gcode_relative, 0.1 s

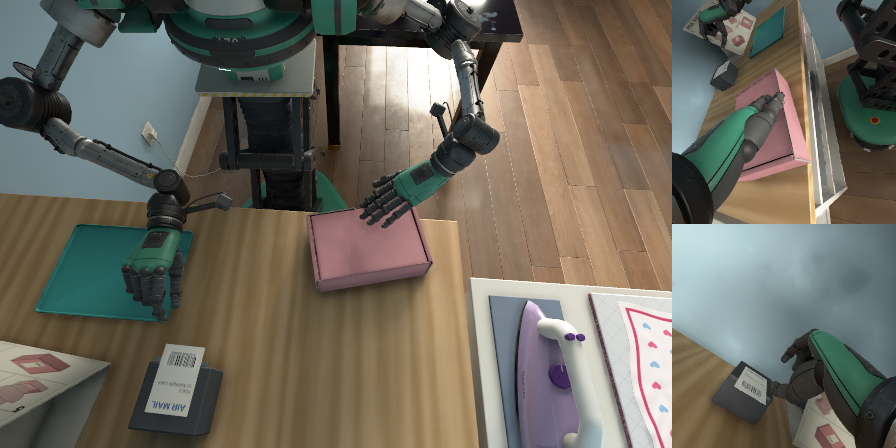R 586 -74 964, 76 4 -65, 65 4 76, 21, tips 15 22 125, 15 72 125, 6 43 74, -10 40 66, -21 39 60. L 309 362 882, -3 3 -100, -36 93 4, 30, tips 55 -104 74, 27 -144 96, 4 -153 103, -18 -145 97, -40 -122 85. Base. Camera 730 230 1551, -47 -3 -88, -3 100 -2

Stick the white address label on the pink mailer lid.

T1 G91 G1 X0.0 Y0.0 Z0.0 A0.0 B0.0 C0.0 S20.6
T2 G91 G1 X0.0 Y0.1 Z4.3 A0.0 B0.0 C0.0 S29.3
